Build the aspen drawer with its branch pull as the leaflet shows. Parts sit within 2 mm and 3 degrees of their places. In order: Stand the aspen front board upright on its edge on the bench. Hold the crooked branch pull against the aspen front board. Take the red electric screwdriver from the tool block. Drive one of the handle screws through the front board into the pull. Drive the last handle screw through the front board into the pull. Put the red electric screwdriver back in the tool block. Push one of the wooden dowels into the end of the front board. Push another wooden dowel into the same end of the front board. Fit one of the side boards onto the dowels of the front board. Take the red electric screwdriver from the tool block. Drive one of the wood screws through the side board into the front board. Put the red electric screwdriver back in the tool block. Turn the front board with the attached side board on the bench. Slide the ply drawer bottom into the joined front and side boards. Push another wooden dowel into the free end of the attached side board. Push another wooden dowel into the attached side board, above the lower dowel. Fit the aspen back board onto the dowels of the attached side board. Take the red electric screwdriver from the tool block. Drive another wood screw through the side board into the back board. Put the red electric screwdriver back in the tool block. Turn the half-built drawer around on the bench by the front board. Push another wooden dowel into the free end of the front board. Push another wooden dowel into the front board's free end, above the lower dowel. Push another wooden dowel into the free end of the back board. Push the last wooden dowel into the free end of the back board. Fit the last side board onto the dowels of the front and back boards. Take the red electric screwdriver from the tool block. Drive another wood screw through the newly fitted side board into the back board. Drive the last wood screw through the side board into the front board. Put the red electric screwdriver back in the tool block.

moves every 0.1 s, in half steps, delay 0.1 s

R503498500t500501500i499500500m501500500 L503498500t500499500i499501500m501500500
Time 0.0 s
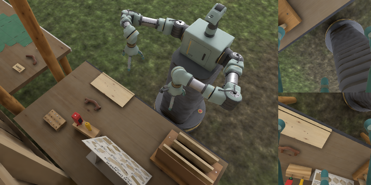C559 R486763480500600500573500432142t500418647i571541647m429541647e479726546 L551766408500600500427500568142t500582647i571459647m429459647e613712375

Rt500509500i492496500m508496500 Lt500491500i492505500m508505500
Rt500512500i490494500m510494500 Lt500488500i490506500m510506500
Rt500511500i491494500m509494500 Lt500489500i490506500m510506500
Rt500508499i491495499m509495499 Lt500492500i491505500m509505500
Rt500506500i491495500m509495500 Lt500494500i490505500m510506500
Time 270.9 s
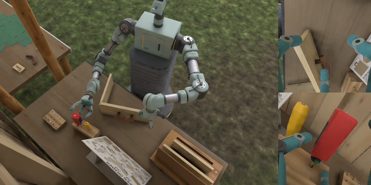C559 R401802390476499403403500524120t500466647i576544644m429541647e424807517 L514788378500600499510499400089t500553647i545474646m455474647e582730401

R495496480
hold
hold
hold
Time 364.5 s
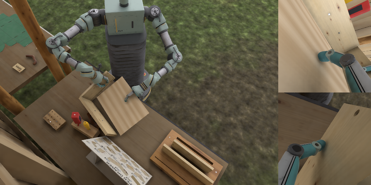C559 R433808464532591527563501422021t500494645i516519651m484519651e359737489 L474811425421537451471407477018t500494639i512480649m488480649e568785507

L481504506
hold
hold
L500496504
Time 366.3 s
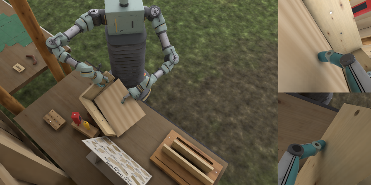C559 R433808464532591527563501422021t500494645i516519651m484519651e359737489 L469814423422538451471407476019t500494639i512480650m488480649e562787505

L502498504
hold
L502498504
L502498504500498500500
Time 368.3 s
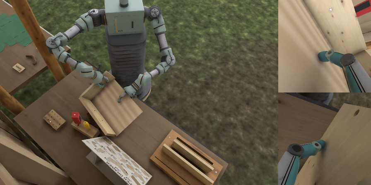C559 R432808464532591527563501422021t500494645i516519651m484518651e358738489 L462817426427538444471407477018t500494639i512481649m488480649e556795508

L491490507
L491490507
L491490507
L491488507
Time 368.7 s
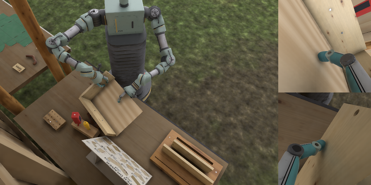C559 R432808464532591527563501422021t500494645i516519651m484518651e358737489 L462816426427538443470407476018t500494639i512480650m489480649e556795508

hold
hold
L498492504
L498494504
L500496504
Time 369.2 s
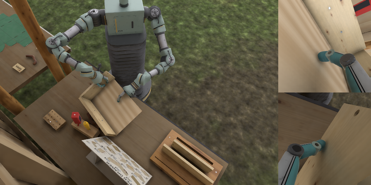C559 R432807464533590527563501422021t500494645i516519651m484518651e358737489 L461816427427538444470408476019t500494639i512480649m489480649e556795508

L499498506
hold
hold
hold
Lt500491494
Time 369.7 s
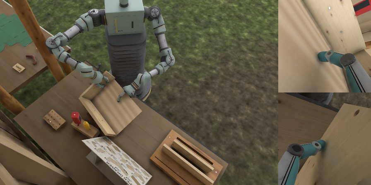C559 R432808464533591527563501422021t500494645i516519651m484518651e358738489 L461816427427538444470407476019t500494639i512480650m489480649e556795509

Lt500532514
Lt500531510
Lt500521503
Lt500522500i495511496m500511498
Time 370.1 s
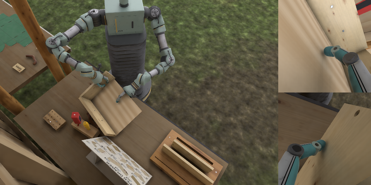C559 R432807464533590527563501422021t500494645i516519651m484519651e358737489 L461818428427539444470408475015t500515650i514490649m490490648e556796509

R504500504498500500500 L498484502t500525499i494509496
Lt500523502
Lt500511501
hold
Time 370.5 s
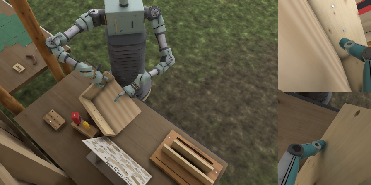C559 R432807464534590527562500422021t500494645i516519651m484518651e358737490 L461818427427539444470408475031t500542649i513492649m490491648e556796509

L498484502496500502500
hold
hold
hold
hold
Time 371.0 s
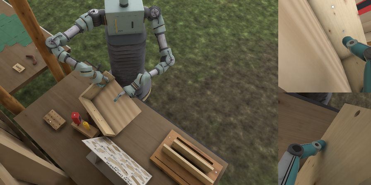C559 R433807464534590527562500422021t500494645i516519651m484519651e358737490 L461818427427539443470408476032t500545650i513492649m490492648e556796509

L498486504
L498490504
L498492504
L499496506
L501500508
L501502510
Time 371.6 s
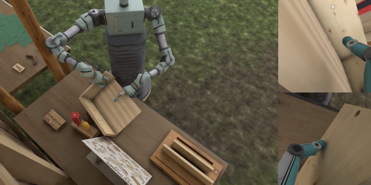C559 R433807464534590527562500422021t500494645i516519651m484519651e358737490 L461818428427538443470408476031t500545650i512494648m490493648e556796510

L501504510
L501506510
L501506510i494507496m503507498
L501504510i493508496
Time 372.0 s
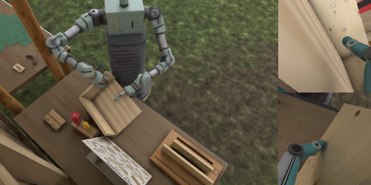C559 R433807464533590527562501422021t500494645i516519651m484519651e358737489 L461820429427538443470407476028t500545650i510496647m491496647e556797511

L503500512m502505499
L509494513i498505499m499504499
L516488516i500504499
L526482521i501504499m498503499
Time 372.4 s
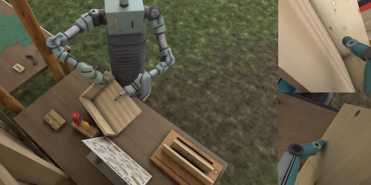C559 R433807464533591527563501422021t500494645i516519651m484519651e358737489 L462820430427538443471407477024t500545650i507499646m492499647e556798512

L539476531
L549468542
L562462552
L572456559
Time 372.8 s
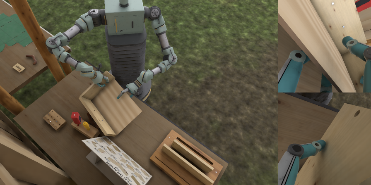C559 R433807464533591527563501422021t500494645i516519651m484519651e359737489 L467817434427538443471407477026t500545650i508500646m490500646e561798515

L577454563
L577452563e585470544
R502502504496500500500 L566458556
R505506507494500501500 L553466542
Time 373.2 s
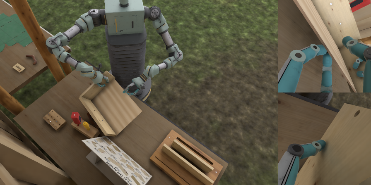C559 R433807464532591527563501422021t500494645i516519651m484519651e358737489 L478811443427537443471407477026t500545650i508501646m490501646e573796522

R511514509491500507500 L533480528t500499500
R516522514489500511500 Lt500495499
R516524514486500513500 Lt500493498
R513518512 Lt500493497
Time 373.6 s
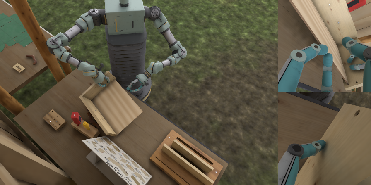C559 R434810465528593524563501422021t500494645i516519651m484519651e360737488 L484808447427537443471407477025t500542650i508503645m490502646e580793526

hold
hold
Lt500499499
hold
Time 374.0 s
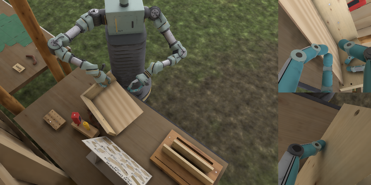C559 R435812466525595521563501422021t500494645i516519651m484519651e361738487 L484808447427537443471407477021t500536647i508503645m490502646e581793526

R500494502500500498500
R496488500500502496500 L502502502
R496486498 L504504502502500498500
R505500505494502501500 L504506502
R515518512487500511500
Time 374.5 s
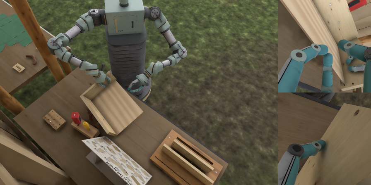C559 R435811466525594522563501422021t500494645i516519651m484519651e361737487 L484809447427538443470407476021t500536647i508503645m490502646e581793526

R524536519482500520500
R528546521477500523500
R528546521477502525500
R526546521477500523500
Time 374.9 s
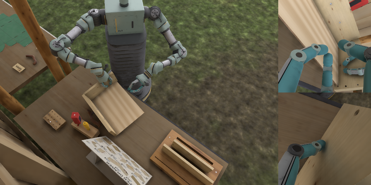C559 R438817468516598514563501422021t500494645i516519651m484519651e365738484 L484809447427539444470408476021t500536647i508503645m490502646e581793526

R522542517479500522500
R516536514482500518500
R513526512484500512500 L500496504
R507516509489500509500
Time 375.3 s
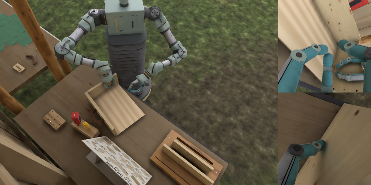C559 R440824470504600505562502422021t500494645i516519651m484519651e373739479 L484809447427539444470408476021t500536647i508503645m490502646e581793526

hold
R502500504
hold
hold
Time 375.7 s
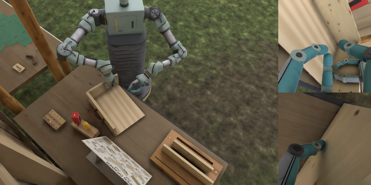C559 R441826471501600502562501422021t500494645i516519651m484519651e376740477 L484809447427539444470408476021t500536647i508503645m490502646e581793526

R502494502496500498500t500525482i498488498m502488498
Rt500495498i523514501m476514501
Rt500484496i529515502m470516502
Rt500484495i533516501m467517501
R500496502496500498500t500483495i533517496m468517496
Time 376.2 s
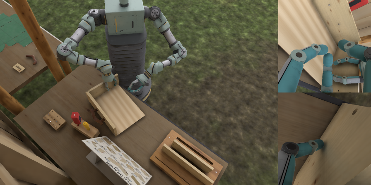C559 R441826471501600502562500422056t500486642i536530653m463530654e376740477 L484809447427539444470408476021t500536647i508503645m490502646e581793526

R498502502500500500500t500482502i521507494m482506494
Rt500488506i508499495m491500495
Rt500494506i502496497m496497497
Ri496494499m503494498
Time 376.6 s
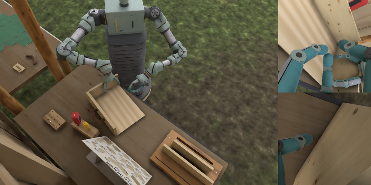C559 R441826471502600501562500422098t500466644i558537648m442537649e376740478 L484809447427539444470408476021t500536647i508503645m490502646e581793526

Rt500502501i497496499
hold
Rm501499499
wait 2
R500492502 L507484509t500496500i506489502m496490501
R500484502 L516466518t500488500
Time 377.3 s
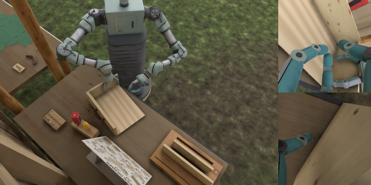C559 R441826471501600501562500422090t500468646i554532647m445532647e376740478 L484809447427539444470408476021t500536647i508503645m490502646e581793526

R500468502 L533436530t500488500
R500448502502500502500 L547410544t500488500m498497500
R500422502 L558392553t500496500i500499500m501500500
R502396500 L560384555t500490495i485508491m515508491
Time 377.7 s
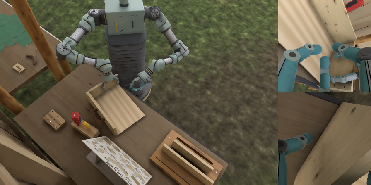C559 R441823470501600502562500422090t500468646i554532647m445532647e376738478 L488802450427539443470408476021t500524647i513493647m486492647e585790527

R502376500 L552400550t500497500i500499500m500499500
R508366503 L540420539t500497501i503498501m497498501
R523370513 L523450525
R548382524 Lt500497498i497502498m503502498
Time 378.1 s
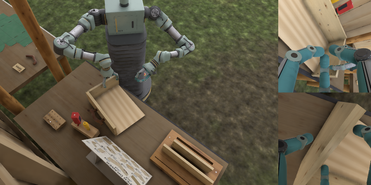C559 R441807470500600502562501422090t500468646i554532647m445532647e375726479 L496787458427539443470408476012t500518646i510494645m490494645e595781531

R578398539 L505488507t500498500i501499501m499499501
R603412550
R616424558
R618432560
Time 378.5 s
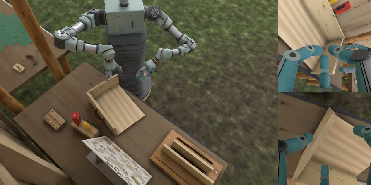C559 R450791474500600502562501422090t500468646i554532647m445532647e383712478 L498784459427539444470408476013t500516646i512493646m488493646e596778532

R601444552 Li501500500m499500500
R576456541
R547472528
hold
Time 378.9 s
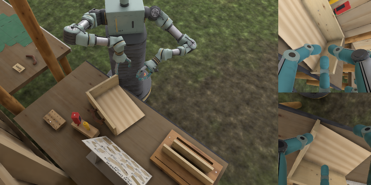C559 R467782482500600502562502422090t500468646i554532647m445532647e400702476 L498784459427538444470408476015t500516647i513492647m486492647e597778532

hold
hold
hold
hold
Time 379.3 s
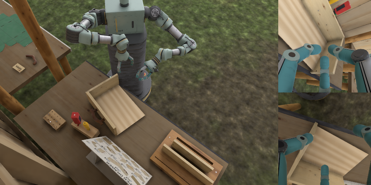C559 R470780484500600502562502422090t500468646i554532647m445532647e403700476 L498784459427539444470408476016t500516647i514492647m486492647e596778532

hold
hold
R496498500
hold
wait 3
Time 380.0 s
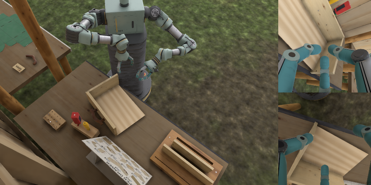C559 R470780483500600502562502422090t500468646i554532647m445532647e403700476 L498784459427539444470408476016t500516647i514492647m486492647e596778532

hold
B500500497
B500500492
B501501485
B501501479
B501501473
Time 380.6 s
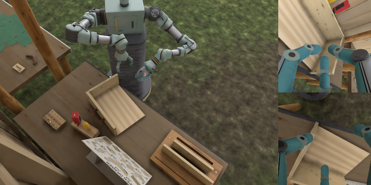C559 R468780483500600502561502421090t500468646i554532647m445532647e401700477 L496784459426538445470408477016t500516647i514492647m486492647e596778530

B501501467
B502502460
B502502454
B503503449
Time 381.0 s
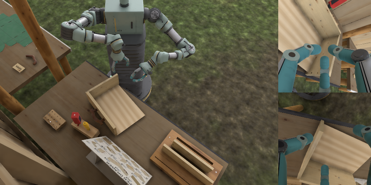C559 R460780484500600502554502416090t500468646i554532647m445532647e393700483 L486784456421538452468408479016t500516647i514492647m486492647e592778518

B503503444
B503503439
B503502434
B503503430
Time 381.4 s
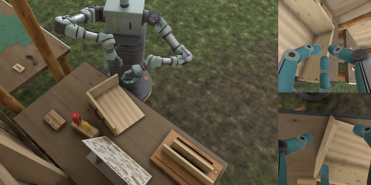C559 R448780485501600502540502408090t500468646i554532647m445532647e381700495 L469784454415538464465408484016t500516647i514492647m486492647e583778499

B503503426
B503503422
B504503419
B504504416
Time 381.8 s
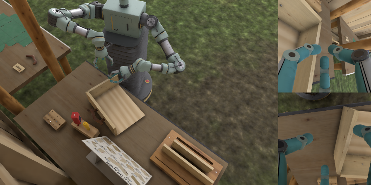C559 R431780491501600502521502402090t500468646i554532647m445532647e368700514 L446784456409538482462408492016t500516647i514492647m486492647e567778477

B504504413
B504504410
R500498504 B505504409
B505504408
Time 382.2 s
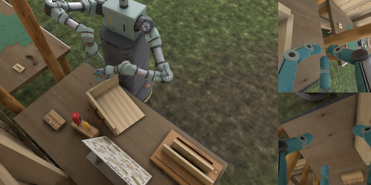C559 R414780501502600502497502400090t500468646i554532647m445532647e358700539 L420784464408538504462408501016t500516647i514492647m486492647e542778456

B505504407
B504504406
B504504406
B504504407
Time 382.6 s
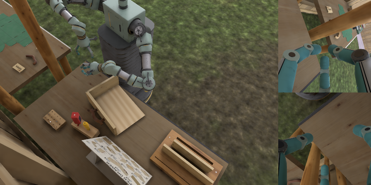C559 R398780516502600501471502404090t500468646i554532647m445532647e354700567 L395784479412539528463408511016t500516647i514492647m486492647e511778440

B504504408
B504504409
B504504411
B505504413
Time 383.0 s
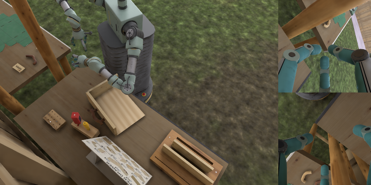C559 R388780535502600501448502415090t500468646i554532647m445532647e358700595 L375784500422539549467408520016t500516647i514492647m486492647e477778433

B504504416
B504503418
B504503422
B504503426
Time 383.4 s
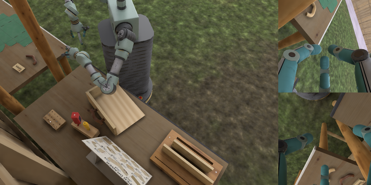C559 R382780554502600500429502429090t500468646i554532647m445532647e367700620 L361784523436539566473408527016t500516647i514492647m486492647e445778434

B503503430
B503503434
B503503439
B502503444
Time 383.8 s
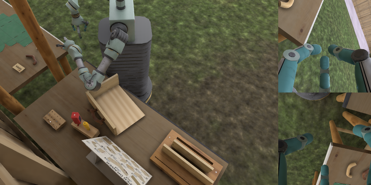C559 R381780571502600499417502445090t500468646i554532647m445532647e379700639 L354784545450539578479408532016t500516647i514492647m486492647e418778440

B502502449
B502502455
B502502461
B502501466
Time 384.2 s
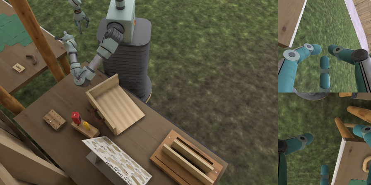C559 R382780583502600499410502457090t500468646i554532647m445532647e390700650 L352784561462539584483408535016t500516647i514492647m486492647e400778449

B501501472
B501501479
B500501486
B501500492
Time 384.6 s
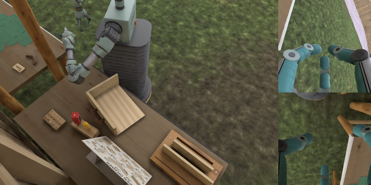C559 R384780590502600499406502465090t500468646i554532647m445532647e397700656 L352784571469539587486408536016t500516647i514492647m486492647e391778454

hold
hold
hold
hold
